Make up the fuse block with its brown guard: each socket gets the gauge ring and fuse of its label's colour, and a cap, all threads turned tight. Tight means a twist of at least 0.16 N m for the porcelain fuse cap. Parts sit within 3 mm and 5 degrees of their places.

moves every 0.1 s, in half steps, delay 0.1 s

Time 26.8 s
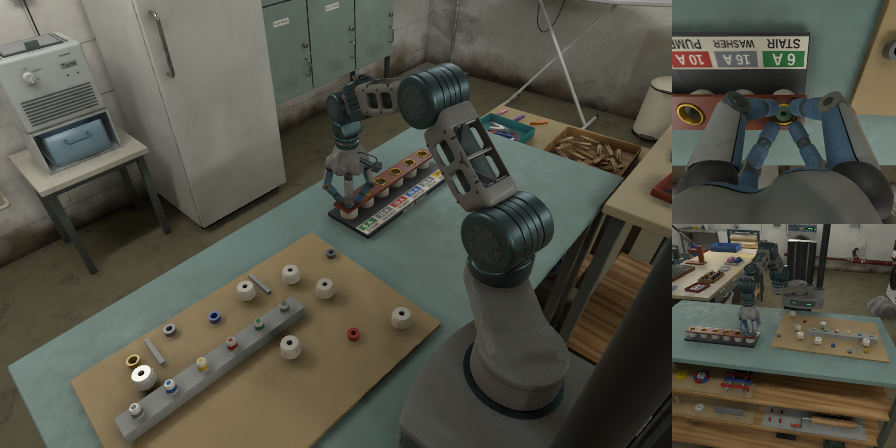C540 R500675488500600500400500500026t500478657i523500657m500523657r477500657e538582433

Rt500489500i511500500m500511500
Rr496500500
hold
R500496500
R499480497
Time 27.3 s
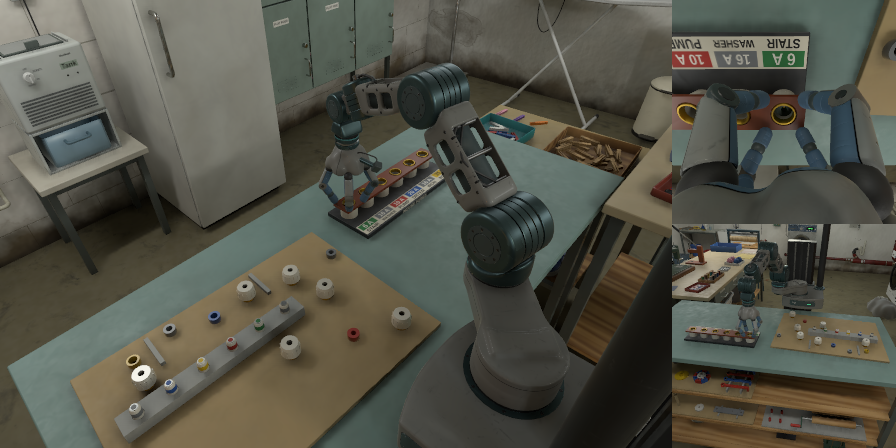C540 R500675488500600500400500500056t500462657i537500657m500537657r463500657e538582433

R493464491
R469456469
R444458445
R420472423
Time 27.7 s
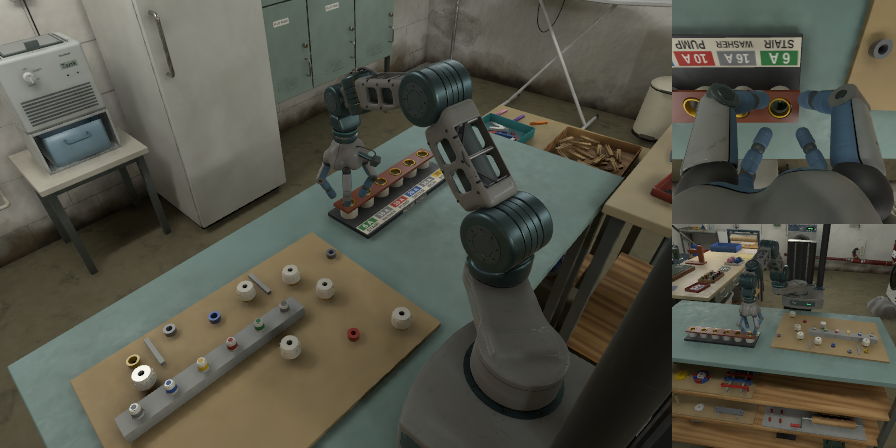C540 R498669486500600500400500500056t500462657i538500657m500538657r463500657e538579431

R409486411
R403496404
R401500404
R403500404
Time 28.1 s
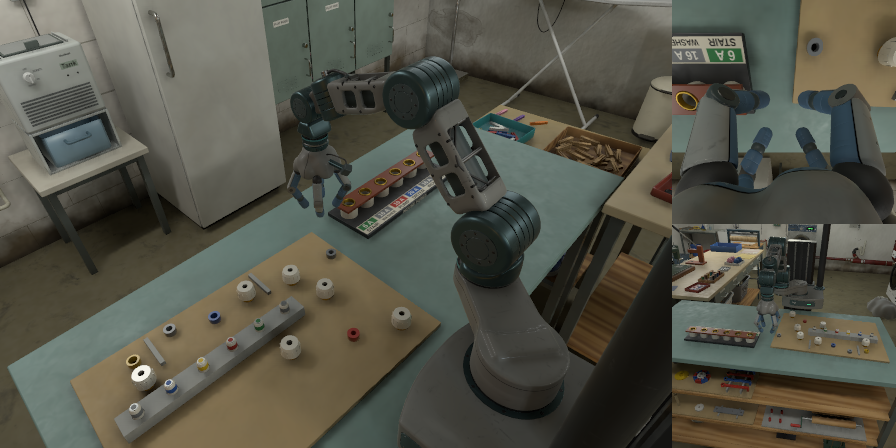C540 R480665469500600500400500500056t500462657i538500657m500538657r463500657e529576422

R403500406
R403500404e445510465
R403500404
R403500404
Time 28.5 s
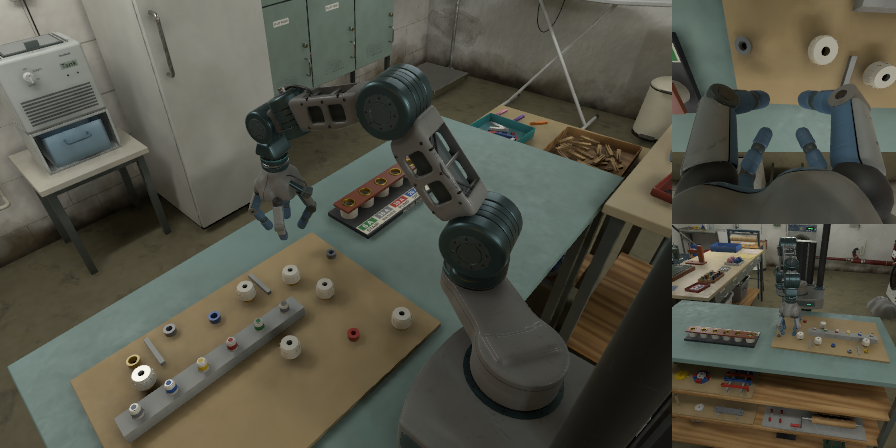C540 R459665449500600500400500500056t500462657i538500657m500538657r463500657e517576413

R403500406
R403502404
R405500407
R403500404
